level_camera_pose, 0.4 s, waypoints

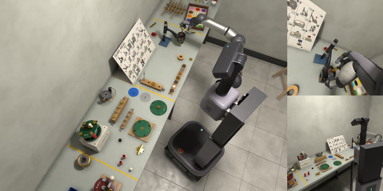R 304 1293 1313, -17 98 -11, -55 0 83, 21, tips 13 16 90, 14 63 92, 5 36 63, -8 34 55. Base. Camera 1515, 0 87 50, 100 0 0
R576823578483598489445500583021t500500500i500500500m500500500r500500500 B500500500

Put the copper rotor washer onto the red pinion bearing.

R574847544482598490449500586021
